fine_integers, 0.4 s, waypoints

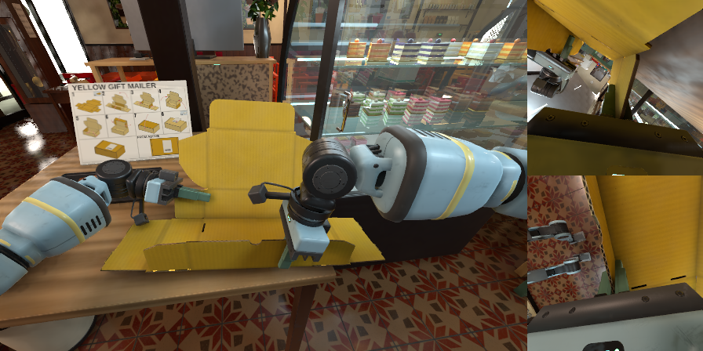R 473 -68 51, -4 24 -97, 100 1 -4, 3. L 651 104 74, -8 -96 -26, 90 4 -44, 2. Base. Camera 244 -8 407, 82 -7 -56, -9 -100 0
47338,-6793,5112,-20697,-20760,-2164,253,65055,10364,7432,11818,17540,-14135,241,0,0,0

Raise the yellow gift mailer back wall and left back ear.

49183,-6353,4112,-21131,-21528,-1934,1954,64258,10434,5432,13681,13695,-10915,9,2,26,1
